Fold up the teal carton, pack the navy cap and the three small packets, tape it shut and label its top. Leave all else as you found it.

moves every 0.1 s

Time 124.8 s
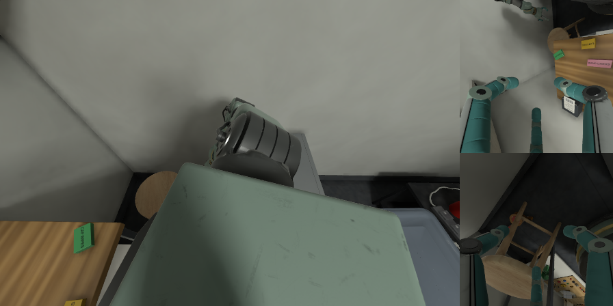C555 R471722365473596503521509403099t500442647i550529647m451529647e511599360 L401543210497561579534575443068t500542647i536479646m463479647e423540107 E425554

R501523495490547495500 L526482475517497487500t500504500
R501523495491547496500 L525483476516497488500t500505500i504498500m496498500
R501522496491546496500 L522485479514498490500
R501520496492541496500 L518488483511498492500i502499500m498499500
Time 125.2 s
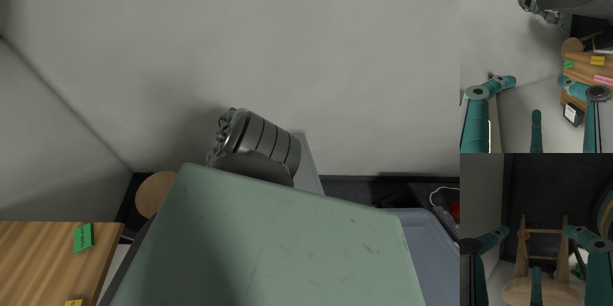C555 R472730364480598505471499404099t500442647i550529647m451529647e507605355 L408538203501547588545578457078t500547647i540477646m459477647e436544098 E425554

R500515497494532497500 L513491488508499494500m499499500
R499510499496522498500 L509494492
R500505499498513499500
L503498498501500499500
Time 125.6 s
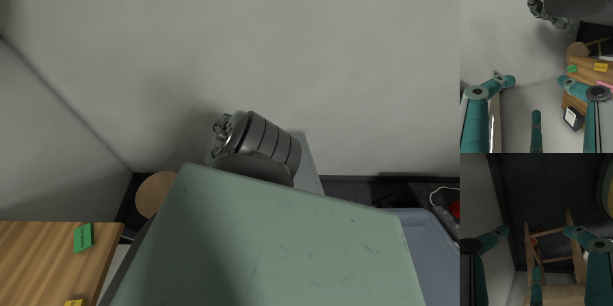C555 R471734363483598505448496414099t500442647i550529647m451529647e502609352 L411536200502542591549578462079t500548647i541477646m459476647e442545095 E425554

hold
R501499500
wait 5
R501498500 L502499499
hold
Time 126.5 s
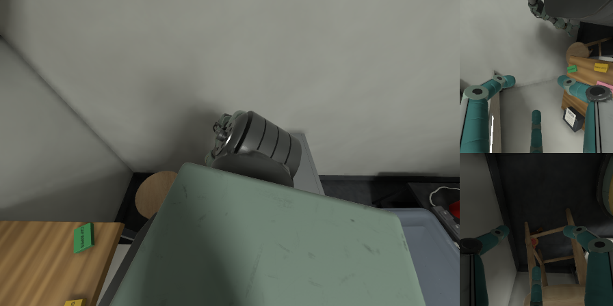C555 R471734363483598505447496415099t500442647i550529647m451529647e502609352 L411536200502542591549578462079t500548647i541477646m459476647e442545095 E425554

R501499501
L501499499
R500499500
hold
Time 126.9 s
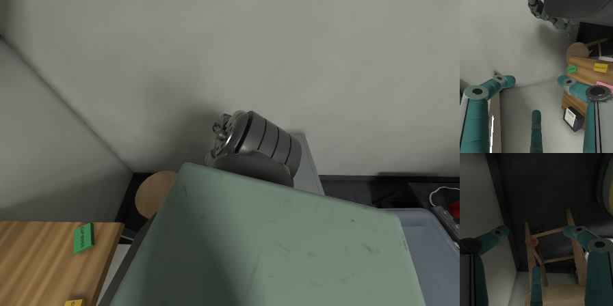C555 R472734363483598505447496415099t500442647i550529647m451529647e502609352 L411536200502542591549578462079t500548647i541477646m459476647e443545095 E425554

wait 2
R502499499
R503499499 B500499502
R505499499500501500500 B500499504
R506498499 B501498506
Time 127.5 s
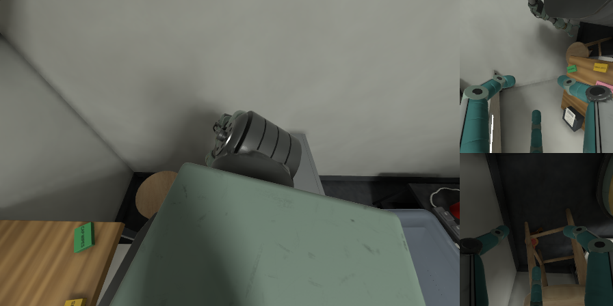C555 R472734363483598505447496415099t500442647i550529647m451529647e502609352 L411537200502542591549578462079t500548647i541477646m459476647e443545095 E425554

R509498498500502500500 B501497507
R510498498 B501497508
R513499498500503500500 B500496510
R514499497500503500500 B501496511
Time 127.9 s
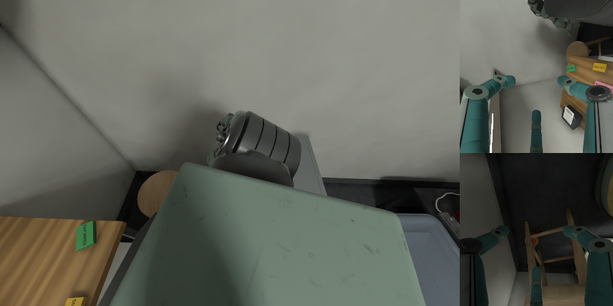C555 R474734363484598505446496416099t500442647i550529647m451529647e506609352 L411536200502542591549578462079t500548647i541477646m459476647e443545095 E425554

R516499496500503500500 B501495513
R518499497500504500500 B501495514
R518499496500504500500 B501494516
R520499495500505500500 B501494517
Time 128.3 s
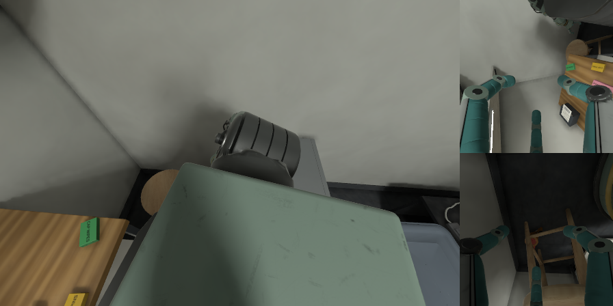C555 R480734362484599506442496419099t500442647i550529647m451529647e512609352 L411536200502542591549578462079t500548647i541477646m459476647e442545095 E425554

R522499495500505500500 B502493518
R524499494500505500500 B502493519
R525499494500505500500 B502492520
R525499493500505500500 B501492521
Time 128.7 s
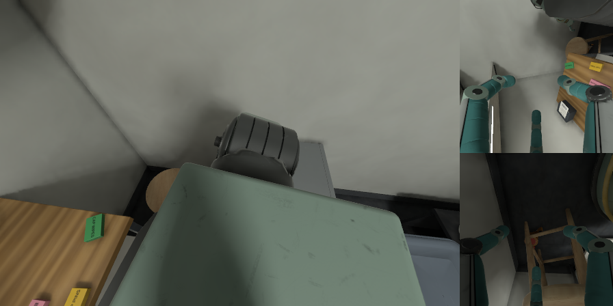C555 R487734360485599507438496422099t500442647i550529647m451529647e519610351 L411537200502542591549578462079t500548647i541477646m459476647e442545095 E425554

R526498492500506500500 B501492522
R527499491500506501500 B502492523
R528499490500506501500 B502491524
R529499490500506500500 B502491524
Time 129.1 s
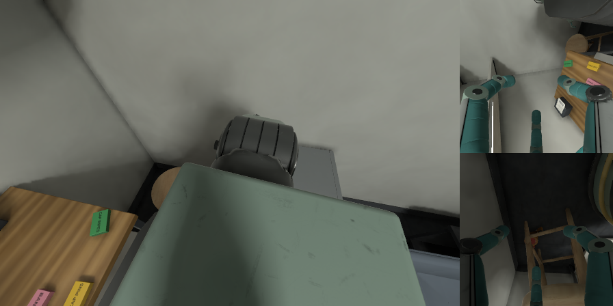C555 R495734357485599508433496426099t500442647i550529647m451529647e527610350 L411536200502542591549578462079t500548647i541477646m459476647e442545095 E425554

R529499489500507500500 B502491524
R529499489500507500500 B502491524
R529499488500507500500 B502491525
R529499488500507500500 B502491525
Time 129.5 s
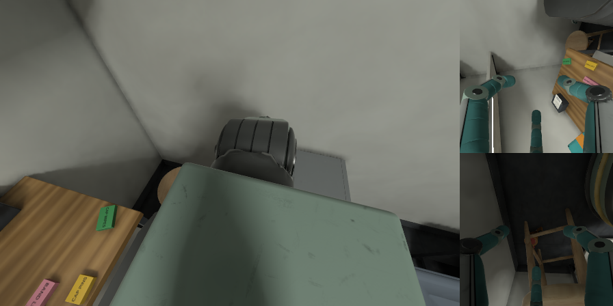C555 R504734354486599509428496431099t500442647i550529647m451529647e536610347 L410536200502542591549578462079t500548647i541477646m459476647e442545095 E425554

R529499487500507500500 B502491525
R529499487500507500500 B502491525
R528499486500507500500 B502491525
R528499485500507500500 B502491524
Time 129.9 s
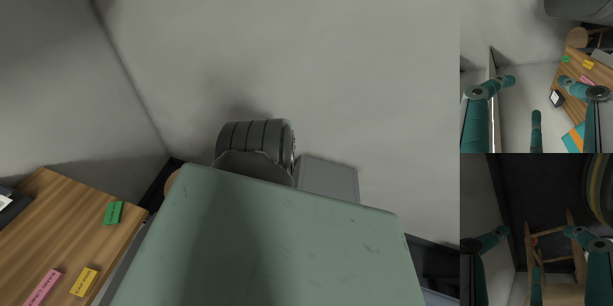C555 R512734349486599510423496437099t500442647i550529647m451529647e544609343 L410536200502542591549578462079t500548647i541477646m459476647e442545095 E425554

R527499485501506500500 B502491524
R527499485501506500500 B502491523
R525499485500506501500 B502491523
R525499486500506501500 B502492522
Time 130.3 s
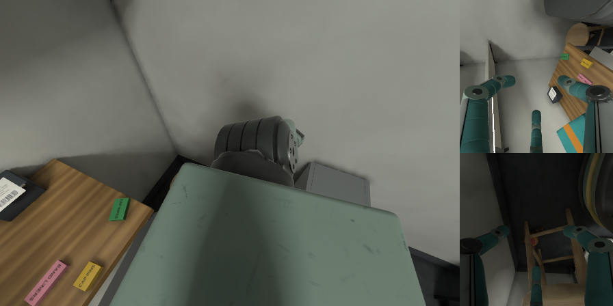C555 R521734345487599511419496442099t500442647i550529647m451529647e551609339 L410536200502542591549578462079t500548647i541477646m459476647e442545095 E425554

R523499486500506500500 B502492521
R522499485500506500500 B502493520
R520499486500505500500 B501493519
R519499486500505500500 B501493518
